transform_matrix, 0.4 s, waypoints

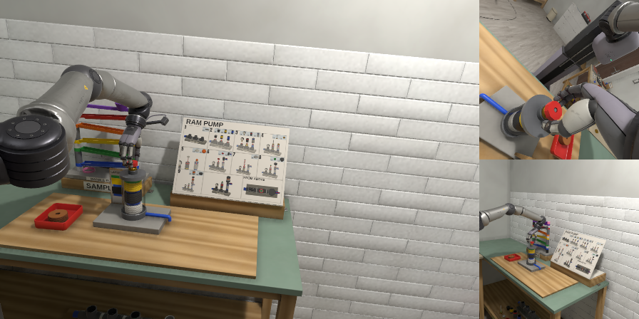R 473 -356 228, 1 0 -100, -84 54 -1, 39, tips 13 14 105, 20 65 105, 5 65 105, -8 34 55. Base. Camera -521 -266 611, 85 -40 -34, -40 -91 9
matrix: -0.537 -0.844 0.010 0.473 -0.844 0.537 -0.002 -0.356 -0.004 -0.009 -1.000 0.228; gripper: 0.039; thumb: 0.013 0.014 0.105; index: 0.020 0.065 0.105; middle: 0.005 0.065 0.105; ring: -0.008 0.034 0.055
base: 0.000 0.000 0.000

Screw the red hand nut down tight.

matrix: 0.491 -0.871 0.005 0.473 -0.871 -0.491 0.004 -0.355 -0.001 -0.006 -1.000 0.229; gripper: 0.029; thumb: 0.013 0.019 0.105; index: 0.020 0.060 0.105; middle: 0.005 0.060 0.105
